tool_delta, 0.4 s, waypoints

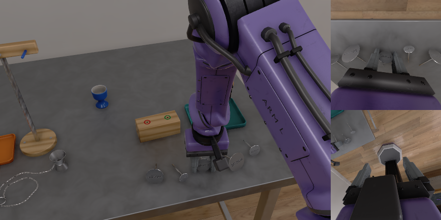R 416 327 464, 0 100 0, 100 0 3, 94. L 77 620 510, -1 99 10, -100 0 -5, 37. Camera 639, -2 65 76, 100 3 0

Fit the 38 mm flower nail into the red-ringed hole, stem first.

R500500500 L479515424479496539464
